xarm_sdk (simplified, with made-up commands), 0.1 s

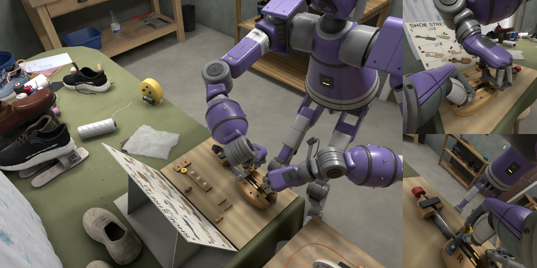R 440 -43 801, -3 0 -100, -99 -11 3, 17, tips 15 28 124, 24 60 126, 7 60 126, -10 40 66. L 458 34 802, -11 -48 -87, -88 45 -14, 0, tips 15 -42 124, 22 -51 126, 4 -49 125, -11 -48 119. Base. Camera 1008 325 1595, -50 -53 -68, -67 74 -8
right.set_servo_cartesian([440.1, -43.4, 800.6, 178.3, 0.0, -83.8])
right.set_gripper_position(151)
right.move_thumb(15.4, 27.8, 124.5)
right.move_index(24.1, 59.8, 125.7)
right.move_middle(6.6, 60.1, 125.7)
right.move_ring(-9.5, 40.4, 66.2)
left.set_servo_cartesian([458.2, 33.6, 802.2, -170.7, -28.2, -121.6])
left.set_gripper_position(0)
left.move_thumb(14.5, -41.6, 123.9)
left.move_index(21.6, -51.1, 125.8)
left.move_middle(4.0, -49.5, 124.8)
left.move_ring(-11.5, -47.7, 119.3)
base.move(0.0, 0.0, 0.0)

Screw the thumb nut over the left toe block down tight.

right.set_servo_cartesian([440.7, -43.8, 799.9, 178.3, 0.0, -112.1])
right.set_gripper_position(0)
right.move_thumb(16.7, 44.0, 119.9)
right.move_index(22.5, 54.4, 123.1)
right.move_middle(5.6, 54.5, 122.1)
right.move_ring(-9.5, 40.4, 63.2)
left.set_servo_cartesian([456.1, 34.9, 793.9, -171.7, -28.7, -121.1])
left.move_thumb(15.6, -45.5, 122.9)
left.move_index(20.7, -47.4, 124.5)
left.move_middle(3.9, -49.8, 124.4)
left.move_ring(-12.2, -51.6, 121.7)
